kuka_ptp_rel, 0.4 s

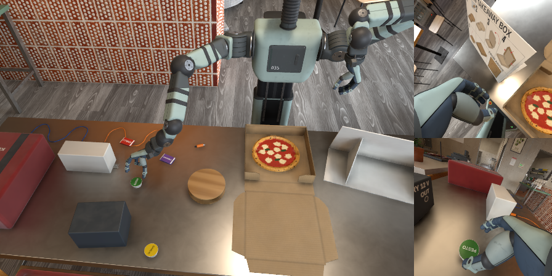R joints 103 41 24 65 52 15 62, 546 -581 61, 48 -17 -86, -34 -94 0, 68, tips 13 1 104, 20 79 106, 5 83 105, -8 34 56. L joints 159 51 69 144 79 -52 90, 282 191 312, 2 -57 -82, 1 -82 57, 20, tips 13 -23 104, 18 -56 105, 3 -56 105, -11 -56 102. Torso joints 796. Base. Camera 1273 -179 1016, -70 -10 -71, -11 99 -4

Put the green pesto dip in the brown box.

R: PTP_REL {A1 -8.79, A2 -3.23, A3 0.99, A4 -9.37, A5 -3.88, A6 -2.92, A7 0.15}
R: GRIP(63.8)
R: SET_thumb({thumb_x 0.0, thumb_y -0.8, thumb_z -0.9})
R: SET_index({index_x 0.0, index_y -5.9, index_z -0.3})
R: SET_middle({middle_x -0.1, middle_y -5.2, middle_z 0.2})
L: PTP_REL {A1 0.19, A2 0.08, A3 0.07, A4 0.06, A5 0.08, A6 -0.20, A7 -0.03}
L: GRIP(20.5)
